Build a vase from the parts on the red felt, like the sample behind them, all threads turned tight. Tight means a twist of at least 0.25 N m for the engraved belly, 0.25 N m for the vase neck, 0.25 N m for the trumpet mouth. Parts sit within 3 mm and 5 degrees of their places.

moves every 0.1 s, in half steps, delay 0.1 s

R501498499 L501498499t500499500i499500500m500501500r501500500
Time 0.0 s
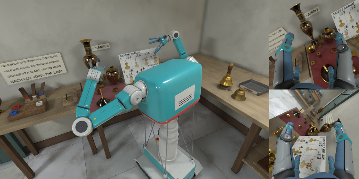C532 R534594580408533477471486595126t500427623i572500623m500572623r428500623e615641586 L424605492479532593589466531126t500573623i573500623m500427623r427500623e422634388

R491504495501500499500 L496506502t500491500i491500500m500509500r509500500
R477512486501500496500 L489518509497500500500t500488500i488500500m500512500r512500500
R457524475508502483500 L475536517492500500500t500489500i489500500m500511500r511500500
R440536467516504466500 L467554526483500498500t500492500i489500500m500511500r511500500
R430542460524506449500e448412531 L458566532472502495500t500494500i489500500m500511500r511500500
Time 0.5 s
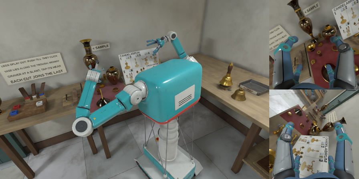C532 R527599576412543480471485594126t500427623i572500623m500572623r428500623e613639587 L420611495479536591589467533107t500560623i560500623m500440623r440500623e422635388

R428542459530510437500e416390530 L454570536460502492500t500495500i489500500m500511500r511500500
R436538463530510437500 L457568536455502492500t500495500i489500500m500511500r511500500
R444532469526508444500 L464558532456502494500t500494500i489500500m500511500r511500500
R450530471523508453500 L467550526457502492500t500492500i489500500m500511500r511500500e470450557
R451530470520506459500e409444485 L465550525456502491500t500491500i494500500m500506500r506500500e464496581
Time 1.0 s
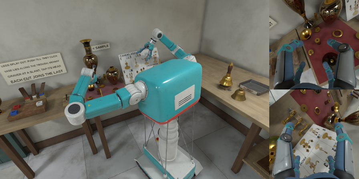C532 R511611568446584502468477592126t500427623i572500623m500572623r428500623e592614593 L409629504484567572588476542082t500551624i544500624m500456624r456500624e416617394

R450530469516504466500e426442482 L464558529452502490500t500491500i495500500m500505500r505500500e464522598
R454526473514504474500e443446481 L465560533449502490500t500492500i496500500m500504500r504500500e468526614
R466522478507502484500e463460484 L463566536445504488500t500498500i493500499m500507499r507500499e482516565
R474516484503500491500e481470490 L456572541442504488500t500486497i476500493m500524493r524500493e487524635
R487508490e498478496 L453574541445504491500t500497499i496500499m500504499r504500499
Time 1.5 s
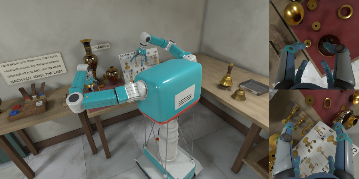C532 R500619561469594514465475590126t500427623i572500623m500572623r428500623e573599589 L397647511493594534587489548063t500541624i535500623m500465623r465500623e408618421

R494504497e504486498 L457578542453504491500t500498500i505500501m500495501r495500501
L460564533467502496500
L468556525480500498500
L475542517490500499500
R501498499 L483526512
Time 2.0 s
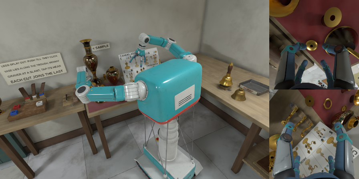C532 R498620561469594514465475590126t500427623i572500623m500572623r428500623e573595588 L387665520500600501588499548059t500537623i536500623m500464623r464500623e409624450

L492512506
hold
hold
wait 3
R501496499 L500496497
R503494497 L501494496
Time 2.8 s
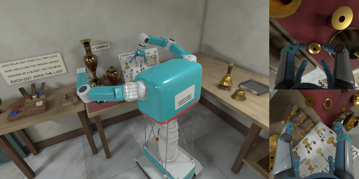C532 R498620561469594514465475590126t500427623i572500623m500572623r428500623e573596588 L385668521500600500588500548060t500537623i536500623m500464623r464500623e410625454

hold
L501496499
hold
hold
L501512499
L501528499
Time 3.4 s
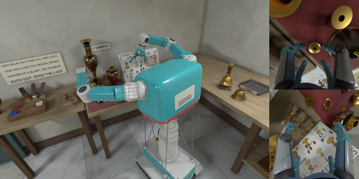C532 R498620561469594514465475590126t500427623i572500623m500572623r428500623e573595588 L385667521500600500588500548060t500537623i536500623m500464623r464500623e410625453

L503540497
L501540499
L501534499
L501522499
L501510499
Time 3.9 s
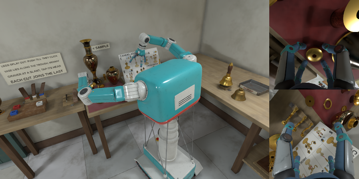C532 R499620561469594514465475590126t500427623i572500623m500572623r428500623e573595588 L385677521500600500588500548060t500537623i536500623m500464623r463500623e411629453

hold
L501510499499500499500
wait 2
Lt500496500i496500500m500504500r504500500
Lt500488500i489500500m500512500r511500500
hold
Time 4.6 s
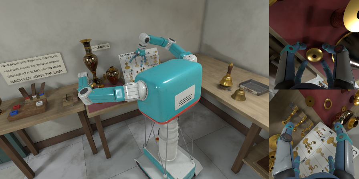C532 R499620560469594514465475590126t500427623i572500623m500572623r428500623e573595588 L385677521500600500588500548059t500537623i536500623m500464623r463500623e411629453

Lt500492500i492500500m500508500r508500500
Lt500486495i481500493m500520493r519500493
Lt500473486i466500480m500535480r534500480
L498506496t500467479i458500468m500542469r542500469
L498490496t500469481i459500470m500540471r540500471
